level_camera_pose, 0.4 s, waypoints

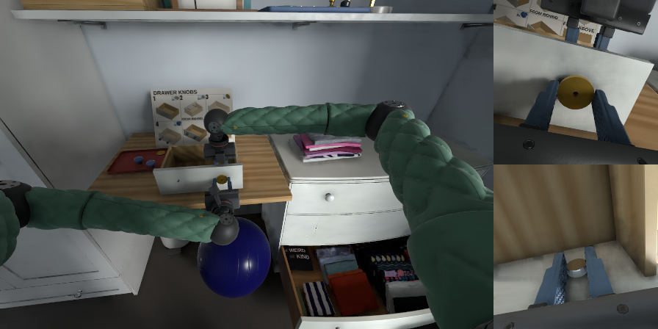R -97 466 601, 0 100 0, 99 0 12, 22. L -91 468 549, -13 0 99, 99 0 13, 41. Base. Camera 534, 0 58 81, 100 0 0
R476616400500600500599500512022 L477617387487500599599500513041 B500500500

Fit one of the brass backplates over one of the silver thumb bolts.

R476616400500600500599500513000 L477617390488500599599500512032
